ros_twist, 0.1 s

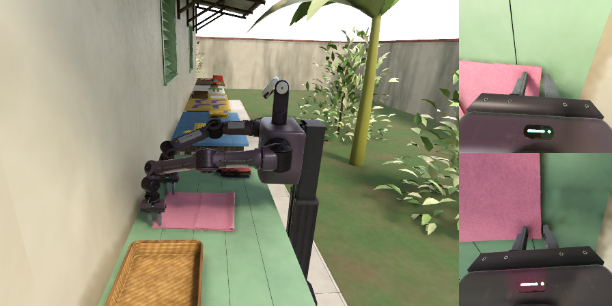R 629 -158 815, -4 0 -100, 100 0 -4, 32. L 631 156 814, -4 0 -100, 100 0 -4, 33. Base. Camera 273 1325 1625, 1 -94 -35, -100 -2 3

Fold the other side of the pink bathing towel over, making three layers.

right_twist: {linear: {x: 0.000, y: -0.002, z: 0.006}, angular: {x: 0.00, y: 0.00, z: 0.00}}
right_gripper: {position: 0.028}
left_twist: {linear: {x: 0.000, y: 0.000, z: 0.000}, angular: {x: 0.00, y: 0.00, z: 0.00}}
left_gripper: {position: 0.027}
cmd_vel: {linear: {x: 0.000, y: 0.000}, angular: {z: 0.00}}
